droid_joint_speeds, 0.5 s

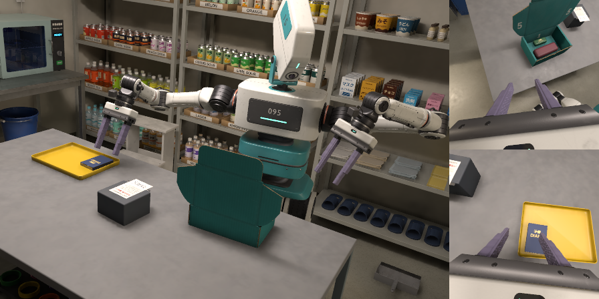R joints 140 109 -117 113 -105 89 18, 393 -555 82, 46 -10 -88, -23 -97 -1, 83. L joints 138 76 -111 123 -68 75 26, 414 244 182, 35 -36 -86, -41 -89 20, 60. Torso joints 309. Base. Camera 1672 304 718, -89 -28 -37, -34 94 9

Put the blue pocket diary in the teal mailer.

[0.01, 0.09, 0.07, -0.19, -0.01, -0.01, -0.26, 0.35, 0.00, 0.00, 0.00, 0.00, 0.00, 0.00, 0.00, 0.53, -0.001, 0.000, 0.000, 0.000]
